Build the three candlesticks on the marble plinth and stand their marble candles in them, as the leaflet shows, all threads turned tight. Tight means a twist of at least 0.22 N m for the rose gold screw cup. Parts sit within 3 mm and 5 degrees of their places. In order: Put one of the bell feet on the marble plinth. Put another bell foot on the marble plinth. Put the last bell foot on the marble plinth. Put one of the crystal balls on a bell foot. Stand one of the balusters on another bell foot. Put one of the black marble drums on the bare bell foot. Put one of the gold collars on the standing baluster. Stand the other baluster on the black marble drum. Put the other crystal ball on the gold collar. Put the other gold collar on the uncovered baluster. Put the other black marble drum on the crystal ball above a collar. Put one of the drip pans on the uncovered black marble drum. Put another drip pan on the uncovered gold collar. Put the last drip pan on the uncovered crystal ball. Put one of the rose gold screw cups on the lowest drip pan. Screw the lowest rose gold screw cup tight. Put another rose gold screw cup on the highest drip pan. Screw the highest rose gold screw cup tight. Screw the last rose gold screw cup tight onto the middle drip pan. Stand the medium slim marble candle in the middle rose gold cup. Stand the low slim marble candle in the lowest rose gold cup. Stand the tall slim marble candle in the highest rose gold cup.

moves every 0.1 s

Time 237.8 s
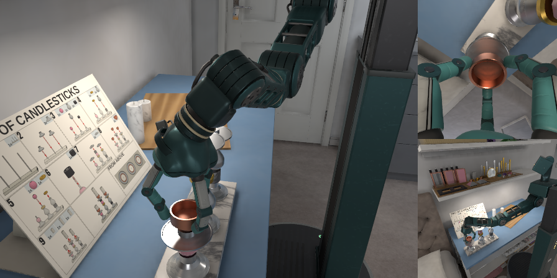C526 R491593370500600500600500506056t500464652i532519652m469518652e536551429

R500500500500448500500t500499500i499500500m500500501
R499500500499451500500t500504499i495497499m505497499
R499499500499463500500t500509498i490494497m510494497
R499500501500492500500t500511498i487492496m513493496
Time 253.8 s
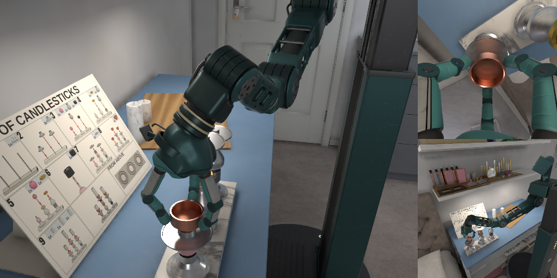C526 R491593370501600500591499542058t500463652i533519652m468518652e535558433

R500499500500463500500t500508498i489494497m511494497
R499500501499492500500t500510498i487492496m513492496
R499500500499522500500
R500500500500543500500
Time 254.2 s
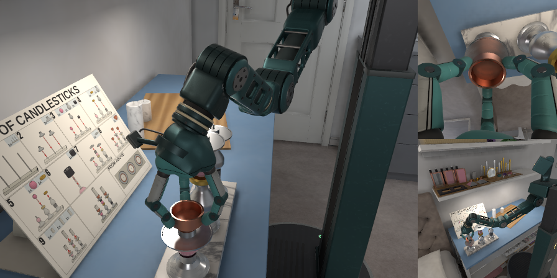C526 R491593370501600499583500556052t500465652i530517652m470517652e534560434

R500500500501552500500t500506499i492495498m509495498
R499499500500549501500t500502499i497498499m503498499
R499499500500537501500t500499500i501500500m499500500
R499499500500508501500m499501500
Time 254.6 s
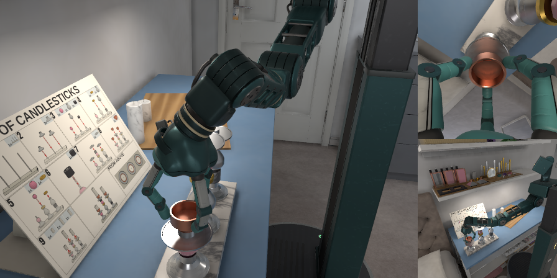C526 R491593370500600500600500494054t500465652i531518652m470517652e536549428

R500500500500479500500t500498500i501501500m498501500
R500501501500457500500t500498500i501501500m498501500
R500500500500449500500t500499500i499500500m501500500
R500500500500451500500t500504500i494497499m506496499
